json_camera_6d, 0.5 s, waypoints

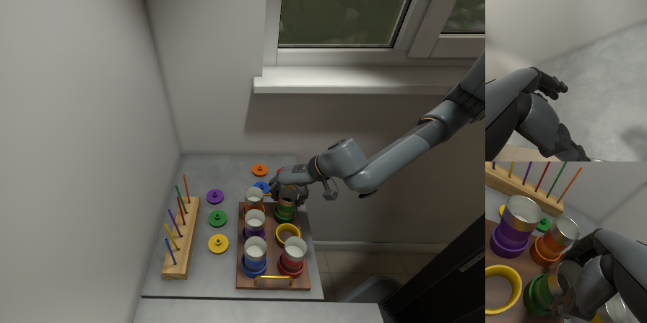R 128 107 721, -1 72 70, -90 -31 31, 47, tips 16 13 123, 26 76 125, 6 77 125, -14 43 57. L 286 298 239, 1 73 69, 87 -34 35, 96, tips 17 13 122, 29 -106 123, 6 -107 125, -18 -107 121. Base. Camera 686, -1 -73 -69
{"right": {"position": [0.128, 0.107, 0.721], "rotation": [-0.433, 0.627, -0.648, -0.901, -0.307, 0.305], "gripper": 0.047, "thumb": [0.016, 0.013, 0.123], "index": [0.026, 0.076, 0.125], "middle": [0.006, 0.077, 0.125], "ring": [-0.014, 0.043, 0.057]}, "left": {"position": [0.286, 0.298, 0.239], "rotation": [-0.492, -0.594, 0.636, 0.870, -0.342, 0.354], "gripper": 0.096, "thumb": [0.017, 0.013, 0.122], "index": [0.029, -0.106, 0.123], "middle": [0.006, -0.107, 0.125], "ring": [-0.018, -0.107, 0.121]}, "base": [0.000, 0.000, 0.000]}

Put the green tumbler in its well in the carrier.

{"right": {"position": [0.128, 0.105, 0.720], "rotation": [-0.433, 0.627, -0.648, -0.901, -0.306, 0.306], "gripper": 0.052, "thumb": [0.016, 0.010, 0.123], "index": [0.026, 0.079, 0.125], "middle": [0.006, 0.081, 0.125], "ring": [-0.013, 0.043, 0.056]}, "left": {"position": [0.285, 0.298, 0.239], "rotation": [-0.492, -0.594, 0.636, 0.870, -0.342, 0.354], "gripper": 0.096, "thumb": [0.017, 0.013, 0.122], "index": [0.029, -0.106, 0.123], "middle": [0.006, -0.107, 0.125], "ring": [-0.018, -0.107, 0.121]}, "base": [0.000, 0.000, 0.000]}
